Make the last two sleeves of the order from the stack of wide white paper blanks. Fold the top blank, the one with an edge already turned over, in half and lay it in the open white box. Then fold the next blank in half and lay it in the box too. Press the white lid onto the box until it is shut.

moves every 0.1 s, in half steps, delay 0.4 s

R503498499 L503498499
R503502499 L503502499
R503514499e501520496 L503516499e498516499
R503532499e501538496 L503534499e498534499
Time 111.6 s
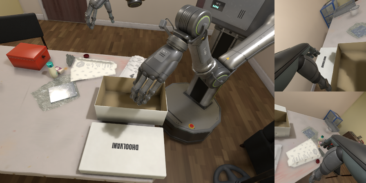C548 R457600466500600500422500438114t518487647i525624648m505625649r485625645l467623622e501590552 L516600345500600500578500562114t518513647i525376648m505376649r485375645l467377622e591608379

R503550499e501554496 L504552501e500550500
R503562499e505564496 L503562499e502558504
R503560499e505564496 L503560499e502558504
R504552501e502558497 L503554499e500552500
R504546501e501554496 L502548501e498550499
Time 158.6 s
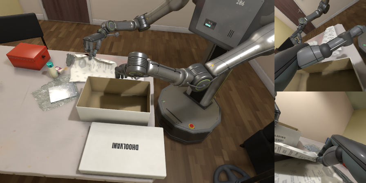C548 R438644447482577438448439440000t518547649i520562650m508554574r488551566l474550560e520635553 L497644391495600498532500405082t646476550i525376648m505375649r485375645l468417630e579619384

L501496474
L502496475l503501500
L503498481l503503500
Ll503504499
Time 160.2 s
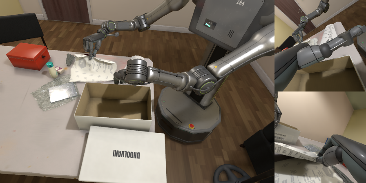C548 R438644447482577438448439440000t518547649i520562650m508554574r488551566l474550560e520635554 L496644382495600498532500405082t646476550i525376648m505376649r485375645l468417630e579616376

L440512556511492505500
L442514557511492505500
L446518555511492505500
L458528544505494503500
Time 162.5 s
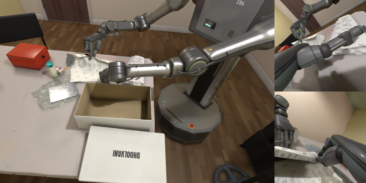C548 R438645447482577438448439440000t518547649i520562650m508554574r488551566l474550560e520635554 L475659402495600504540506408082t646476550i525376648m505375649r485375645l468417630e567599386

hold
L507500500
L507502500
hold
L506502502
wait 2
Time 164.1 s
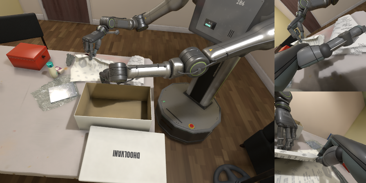C548 R440643445483588456448454428000t518547649i520562650m508554574r488551566l474550560e516633550 L475660402494600505540507409082t646476550i525376648m505375649r485375645l468417630e567599386

R505488472544500499500
R504488466547502498500
R504490466547502498500
R504492466544500499500
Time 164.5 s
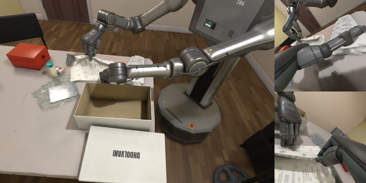C548 R440642443484597481447476419000t518547649i520562650m508554574r488551566l474550560e509631537 L475660402494600505540507408083t646476550i525376648m505375649r485375645l468417630e567599386

R505492472538500497500
R503494481526500498500
hold
hold
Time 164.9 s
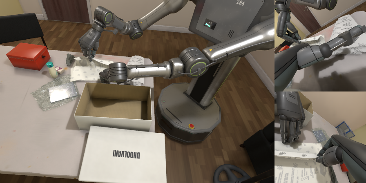C548 R440641439485599508446499416000t518548649i520563650m508554574r488551566l474550560e504631517 L475660402494600505540507408083t646476550i525376648m505375649r485375645l468417630e567599386

hold
hold
hold
R501502488510500500500
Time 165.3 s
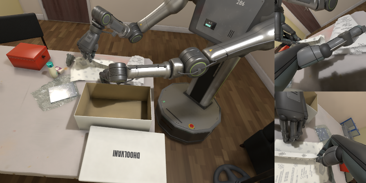C548 R441640436486597522447511416000t518548649i520563650m508554574r488551566l474550560e503630503 L475660402494600505540507408083t646476550i525376648m505375649r485375645l468417630e567599386

R498506474521502497500
R497510462531502494500
R499512456535502495500
R497514454536502493500
R497518454534504492500
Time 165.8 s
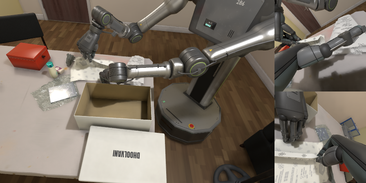C548 R441640436486596523447512416000t518548649i520563650m508554574r488551566l474550560e503630502 L475660402494600505540507408083t646476550i525376648m505375649r485375645l468417630e567599386

R496518459532504492500
R499518463526504494500
R500512476517502497500
R502506487
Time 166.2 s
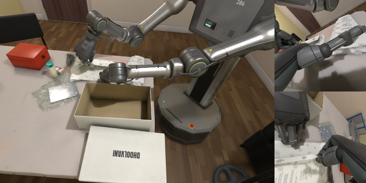C548 R440643430490591541446530421000t518548649i520563650m508554574r488551566l474550560e504626484 L475660402494600505540507408083t646476550i525376648m505375649r485375645l468417630e567599386

hold
hold
hold
R499506487503502495500
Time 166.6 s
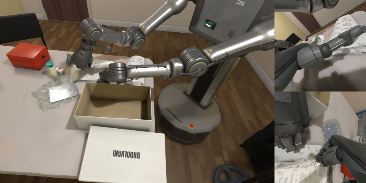C548 R439646424496583556446545429000t518548649i520563650m508554574r488551566l474550560e505621470 L475660402494600505540507408083t646476550i525376648m505375649r485375645l468417630e567599386

R496514478506506492500
R495520468508508488500
R495524468506508487500
R496524471504508491500
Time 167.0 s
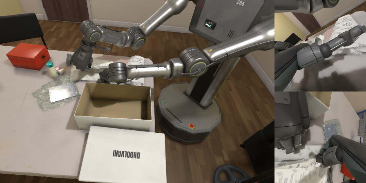C548 R439646424496582557446546429000t518548649i520563650m508554574r488551566l474550560e505621470 L475660402494600505540507408083t646476550i525376648m505375649r485375645l468417630e567599386

R497524476502506494500
R497524479501504496500
R498522482501504496500
R501514488
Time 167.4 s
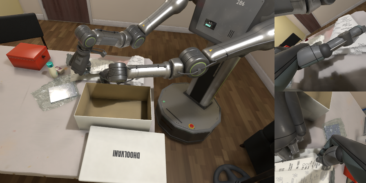C548 R438650419503580560447552433000t517548649i520563650m508554574r488551566l474550560e504615463 L475660402494600505540507408083t646476550i525376648m505375649r485375645l468417630e567599386

R502506494
hold
hold
hold
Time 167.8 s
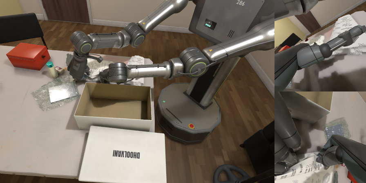C548 R438654415509579561447556436000t517548649i521562650m508554574r488551566l474550560e503609459 L475660402494600505540507409083t646476550i525375648m505374649r485375645l468417630e567599386

hold
hold
R502500501
R501502503495504497500
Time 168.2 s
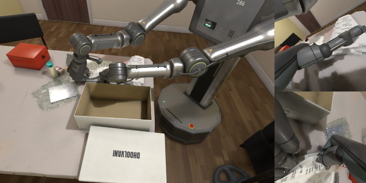C548 R437655415510579561447556436000t517548649i521562650m508554574r488551566l474550560e503609458 L475660402494600505540507409083t646476550i525375648m504374649r485375645l468417630e567599386

R499508504488508492500
R498510503486512488500
R498512503485512487500
R499506502488510492500
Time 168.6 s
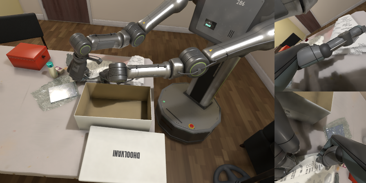C548 R437655415510579561447556436000t517548649i521562650m508554574r488551566l474550560e503609458 L475660402494600505540507409083t646476550i525375648m504374649r485375645l468417630e567599386

hold
hold
R502500501
hold
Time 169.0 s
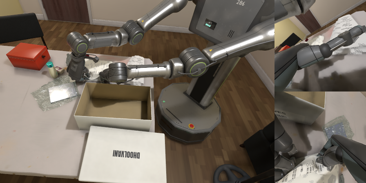C548 R437657415519582554447555435000t516547649i521561650m508554574r488551566l474550560e501607460 L475660402494600505540507409083t646476550i525375648m504374649r485375645l468417630e567599386

hold
L508492496496500499500
L508484488492500497500
L511476481489500495500
L511468473486500493500
L510464478491500496500
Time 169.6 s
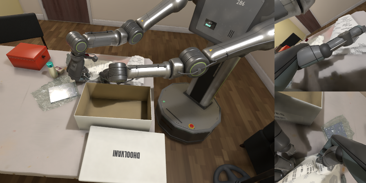C548 R437658415520583552446554435000t516547649i521561650m508554574r488551566l474550560e500607461 L475660402494600505540507409084t646476550i525375648m504374649r485375645l468417630e567599386

L510462485497500501500
L509472494
L507486497502500501500
L504494501
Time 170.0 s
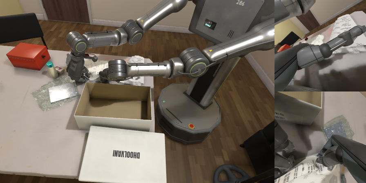C548 R437658415520583552446554435000t516547649i521561649m508554574r488551566l474550560e500607461 L476657399497600499540501408083t646476550i525375648m505375649r485375645l468417630e567599386

hold
hold
hold
hold
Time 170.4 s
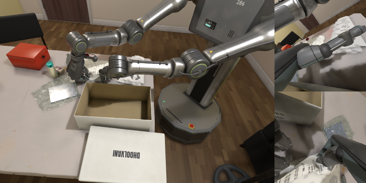C548 R437658415520583552446554435000t516547649i521561649m508554574r488551566l474550560e500607461 L477652397496600498540500408083t646476550i525376648m505375649r485375645l468417630e568600385

L506496502
hold
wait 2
R502500497499506494500 L506484499
R502500494498512489500 L506470499
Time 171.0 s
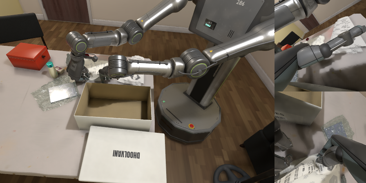C548 R437658415520583552446554435000t516547649i521561649m508554574r488551566l474550560e500607461 L477652397497600498540500408083t646476550i525376648m505375649r485375645l468417630e568600385

R501500491496516485500 L506458499
R503500492496516485500 L505458503
R503500495498512489500 L502464516504500501500
L498476528508500503500
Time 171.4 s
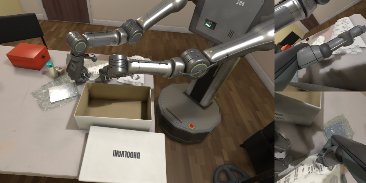C548 R437658414523583551446554436000t516547649i521561649m508554574r488551566l474550560e500606461 L477651397497600498540500408083t646476550i525376648m505375649r485375645l468417630e568600385

L498486525
hold
L504496505
hold
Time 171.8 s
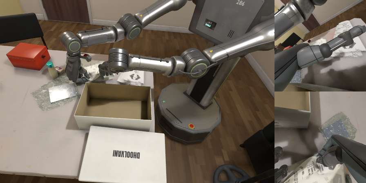C548 R437658413534581548445558440000t515547649i521561649m508554574r488551566l474550560e497598458 L477644398496600500540501408082t646476550i525376648m505376649r485375645l468417630e568599385

hold
R504498501501506506500
R504500501503510507500
R506500499503514509500
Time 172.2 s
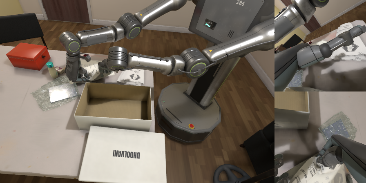C548 R437658413534581547445558440000t515547649i521561649m508554574r488551566l474550560e497597457 L476643401495600502540503409082t646476550i525376648m505376649r485375645l468417630e568600386

R506498499505516511500
R506500499505518511500
R504500501506516509500
hold
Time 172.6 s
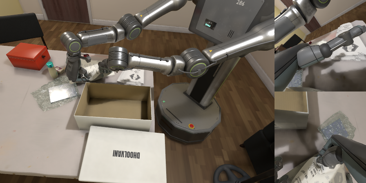C548 R437658413534582547441557443000t515547649i521560649m508554574r488551566l474550560e497598458 L476643401495600502540503409082t646476550i525376648m505376649r485375645l468417630e568600386

R504500501502506504500
hold
hold
hold
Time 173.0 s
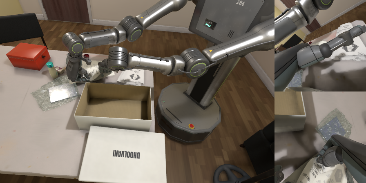C548 R437658412534582546433555451000t515547649i521560649m508554574r488551566l474550560e498601458 L476643401495600502540503409082t646476550i525376648m505376649r485375645l468417630e568600386

L510502492498500499500
L514504483497500498500
L518506476494500498500
L519504472494500498500
L520500467494500498500
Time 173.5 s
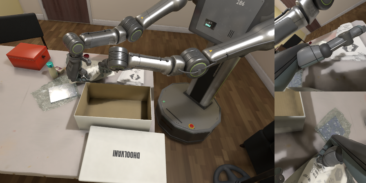C548 R437658412534582546432555452000t515547649i521560649m508554574r488551566l474550560e499601457 L476643401495600502540503409082t646476550i525376648m505376649r485375645l468417630e568600386

L519498462495500497500
L516496462
L515496467497500498500
L512496479
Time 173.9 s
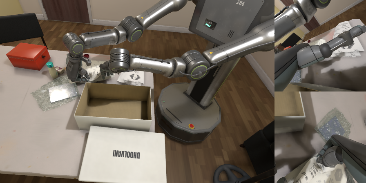C548 R437658412534582546432555452000t515547649i521560649m508554574r488551566l474550560e499601457 L479645397496600499540500408082t646476550i525376648m505376649r485375645l468417630e569602385

hold
hold
hold
R503500502498504499500 L503480499
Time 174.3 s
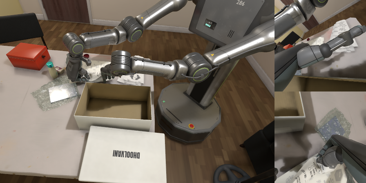C548 R437658412534582546432555452000t515547649i521560649m508554574r488551566l474550560e499601457 L481644390498600496540497409082t646476550i525376648m505375649r485375645l468417630e570602382

R502500504498506496500 L500462500498500499500
R502500504495510494500 L497438501
R502500504495510494500 L494426505497502501500
R502500504495512494500 L489430517500500500500
R504500505496510492500 L481446531503500502500
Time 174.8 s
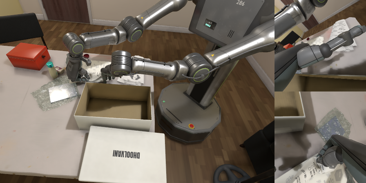C548 R437658412534582545432555452000t515547649i521560649m508554574r488551566l474550560e499601457 L482644390498600496540497409082t646476550i525376648m505375649r485375645l468417630e570602381

R504500505496508495500 L476472546508500503500
R505500503 L473492554509500504500
L475506551509500504500
L480508544508500506500
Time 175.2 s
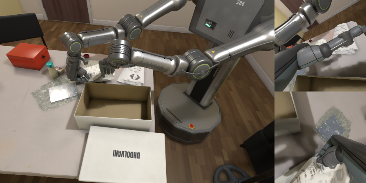C548 R437658412540582541431556455000t515547649i521560649m508554574r488551566l474550560e497598458 L480633390498600495540496408082t646476550i525376648m505375649r485375645l468417630e568596380

L488506528
hold
hold
hold
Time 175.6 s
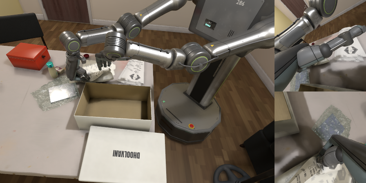C548 R437658412544582538431557456000t515547649i521560649m508554574r488551566l474550560e496597458 L475630399497600499540501408082t646476550i525376648m505375649r485375645l468417630e565591384

hold
hold
hold
L503514495
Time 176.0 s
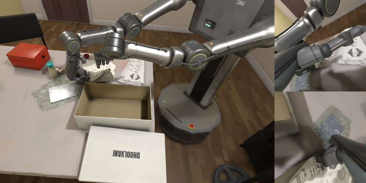C548 R437658412544582538431557456000t515547649i521560649m508554574r488551566l474550560e496597458 L473631403495600502540503408082t646476550i525376648m505375649r485375645l468417630e564590385

L502532489
L502546487
L502548489
L504546493
L508544496
L509542497
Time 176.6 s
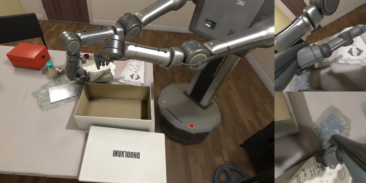C548 R437658412544582538431557456000t515547649i521560649m508554574r488551566l474550560e496597458 L472634402495600502540503408082t646476550i525376648m505375649r485375645l468417630e564590385

L510538500
L510524500
hold
hold
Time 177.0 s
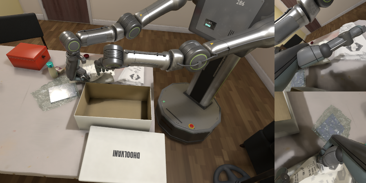C548 R437658412544582538431557456000t515547649i521560649m508554574r488551566l474550560e496597458 L472642400495600502540504408082t646476550i525376648m505375649r485375645l468417630e564590385

hold
hold
hold
hold
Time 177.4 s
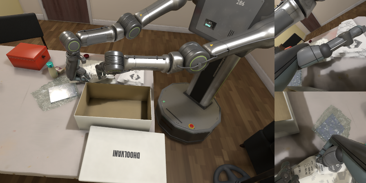C548 R437658412544582538431557456000t515547649i521560649m508554574r488551566l474550560e496597458 L473648400495600502540504408082t646476550i525376648m505375649r485375645l468417630e565592385

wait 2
L509508501
L512520501
L514530500
L516532498
L514530497498500499500
L513528499
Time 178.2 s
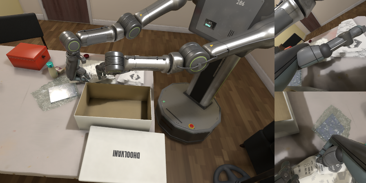C548 R437658412544582538431557456000t515547649i521560649m508554574r488551566l474550560e496597458 L473649400495600502540504408082t646476550i525376648m505375649r485375645l468417630e565592385

L510522500
L509518501
L509514501
L509512501
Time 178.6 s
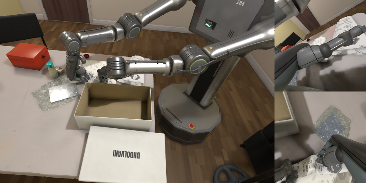C548 R437658412544582538431557456000t515547649i521560649m508554574r488551566l474550560e496597458 L474654400495600501540503408083t646476550i525376648m505375649r485375645l468417630e566595385

hold
hold
hold
hold
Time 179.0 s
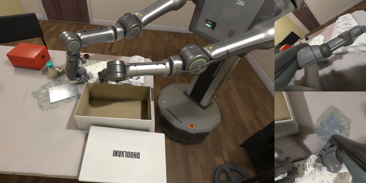C548 R437658412544582538431557456000t515547649i521560649m508554574r488551566l474550560e496597458 L475658400496600501540503408083t646476550i525376648m505375649r485375645l468417630e566595386

R506498502504490501500
R507496500511482502500
R507494497514474505500
R507490497514472505500
R506488499514472505500t504514496i501489496
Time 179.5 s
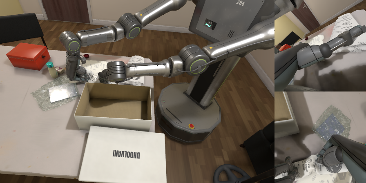C548 R437658412544582538431557456000t515547649i521560649m508554574r488551566l474550560e496597458 L475659400495600501540503409083t646476550i525375648m505375649r485375645l468417630e566595385

R507488500514472505500t503510497i500493497m500500501
R510490500514472505500i500494498m500499502r500499502l501499502
R510490500514472505500m500499503r500499503l501499503
R508488498515472506500t504509498m500499503r500499503
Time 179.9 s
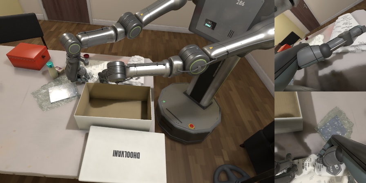C548 R437657412537579548436559452000t515547649i521561649m508554574r488551566l474550560e498594454 L475659399495600502540503408083t646476550i525375648m505374649r485374645l468417630e566595385

R507488500515472506500m500500503r500499502
R508490498514472505500l500500501
R510490500512474503500
R508492503508482503500
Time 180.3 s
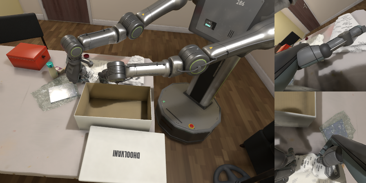C548 R437656412526576560443562446000t515547649i520562650m508553576r488550568l474549562e499594451 L475659400495600501540503408083t646476550i525375648m505374649r485374645l468417630e566595385

hold
Rt502511496i501491497
Rt502510497i501492498
hold
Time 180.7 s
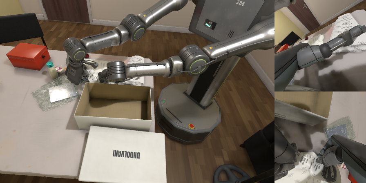C548 R437655412513571569450565443000t516546649i520562650m508553579r488550570l474549563e502595448 L475659399495600501540503408083t646476550i525375648m505374649r485374645l468417630e566595386

hold
hold
hold
R508496503
hold
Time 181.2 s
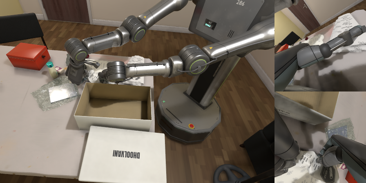C548 R437654412510570571452566442000t517546649i520561649m508553579r488549570l474549564e502596448 L475659400495600501540503409083t646476550i525375648m505374649r485374645l468417630e566596386

hold
hold
R505496503
hold
Rt502510497i501494498m500500501r500500501l501499501
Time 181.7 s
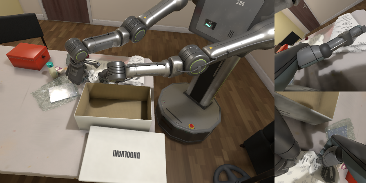C548 R437654413510570571452566442000t517546649i520561649m508553579r488549570l474549564e503597449 L475659400495600501540503408083t646476550i525375648m505374649r485374645l468417630e566596385

Rt501503498i500501500m500499504r500500502l501500502
R504494501t501495499i499510500m500500507r500499506l500499502
Rt501491499i497519502m500500507r500500505l501497504
Rt500490499i498516499m500500505l501497504
Rt500494500i499508499r500500502
Rr500499502l500500502
Ri500499500l500501501
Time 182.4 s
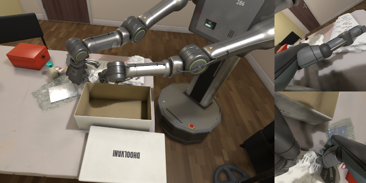C548 R437654413510570571452566442000t517544649i520562650m508552583r488549573l474548565e502597449 L475659400495600501540503408083t646476550i525375648m505374649r485374645l468417630e566596385

R504496501497500501500r500499502l500501501
R501496498492502502500l500501501
R496494495482504502500
R490492490470504501500
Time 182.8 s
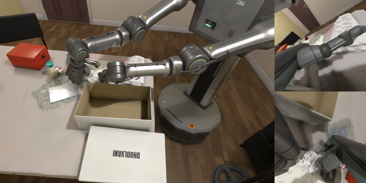C548 R437654413510570571452566442011t517535648i518576649m508552588r488549577l475545569e502597449 L475659400495600501540503408083t646476550i525375648m505374649r485375645l468417630e566596385

R485488487463504501500
R484480484464506500500
R488472482471504500500
R492462483
